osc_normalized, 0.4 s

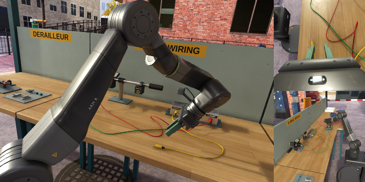R 472 -264 870, -3 60 -80, 100 6 1, 32. Base. Camera -145 -336 1208, 90 33 -30, 37 -93 9

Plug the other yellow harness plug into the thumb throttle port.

[-0.163, -0.012, -0.080, 0.003, 0.009, 0.127, 0.41, 0.000, 0.000, 0.000]
